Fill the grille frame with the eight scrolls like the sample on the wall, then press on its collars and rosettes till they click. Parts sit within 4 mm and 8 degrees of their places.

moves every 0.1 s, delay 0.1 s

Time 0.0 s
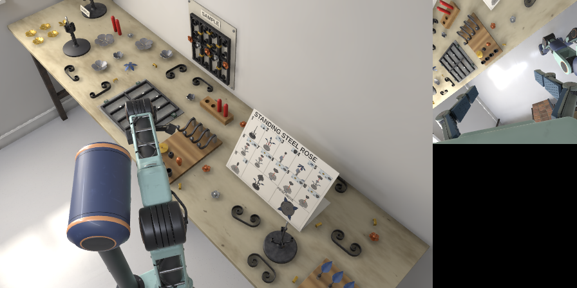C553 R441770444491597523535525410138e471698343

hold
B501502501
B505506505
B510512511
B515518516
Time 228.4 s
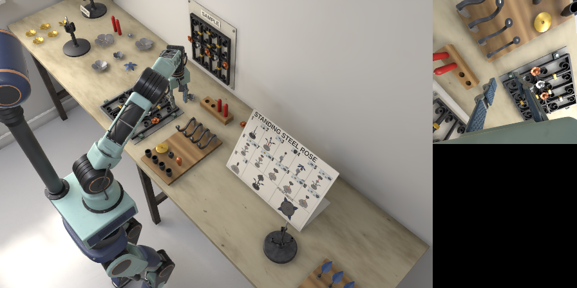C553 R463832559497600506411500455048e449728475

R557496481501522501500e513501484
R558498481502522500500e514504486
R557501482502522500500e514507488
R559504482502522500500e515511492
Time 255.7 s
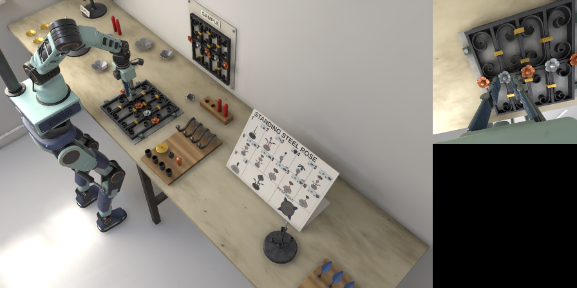C553 R395852590500600500567500426023e370721532

hold
hold
hold
R500501500
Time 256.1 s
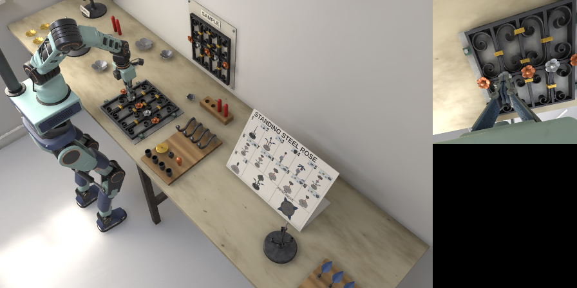C553 R395852590500600500567500426000e370721532

R500503500e505504498
R500505500e506505498
R500507499e506505501
R500509499
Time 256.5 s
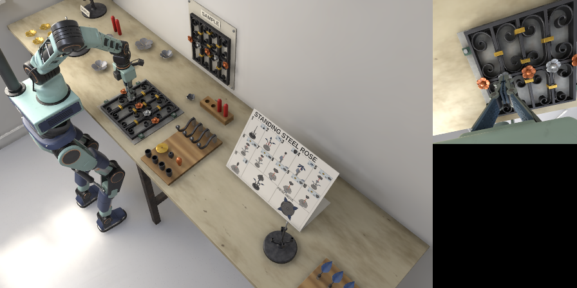C553 R395853590500600500567500426000e372722531

R500512499
R500513500
hold
hold
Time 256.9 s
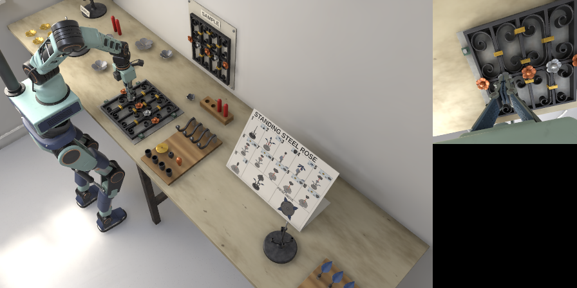C553 R395853590501600500567499426000e373722532

hold
R500499499500500501510
R501484496500500500540
R503469488500500499540e470486484
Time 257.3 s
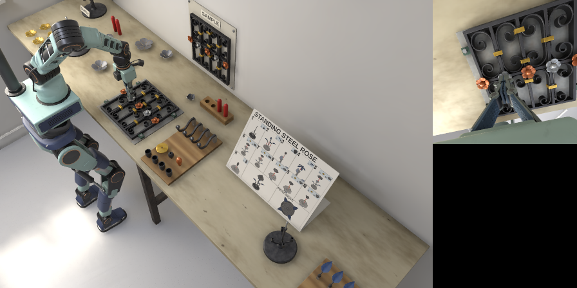C553 R396851590501600500567500426004e369720531

R505461478500500500540e463487476
R508459470500500501540e459489472
R509459468500500501540e460492474
R509463469500500500537e464496477
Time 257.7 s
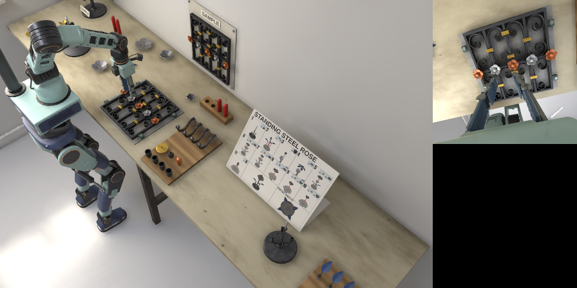C553 R398836580501600500567500426050e357716523

R507468472
R505477480
R504485487
R503493493
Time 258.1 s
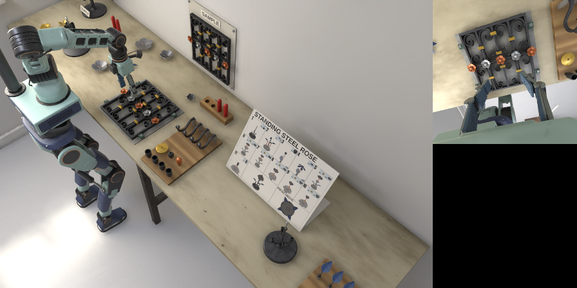C553 R400824570501600501567500426080e343715515

hold
hold
hold
hold
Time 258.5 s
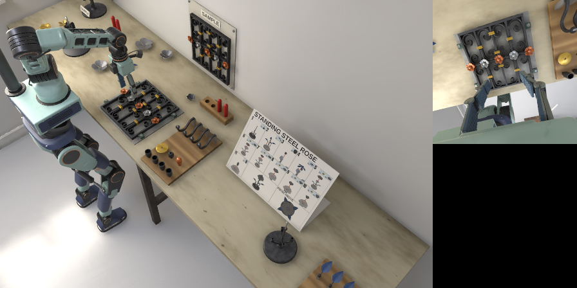C553 R401823569501600500567500426080e342715514

hold
R500500500500500501500
hold
hold
hold
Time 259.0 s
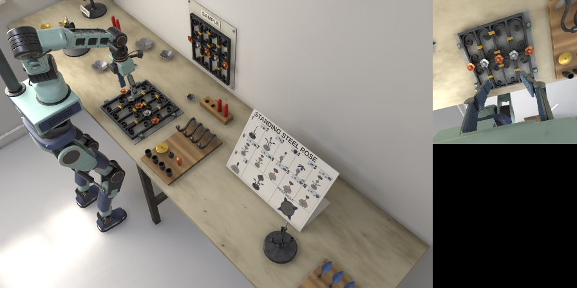C553 R401823569500600500567500426080e342716514

hold
hold
hold
hold
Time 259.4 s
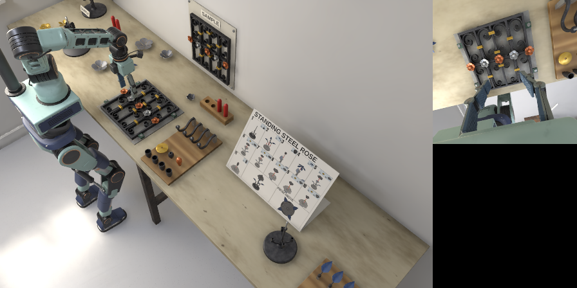C553 R401823569500600500567500426080e342716514

hold
hold
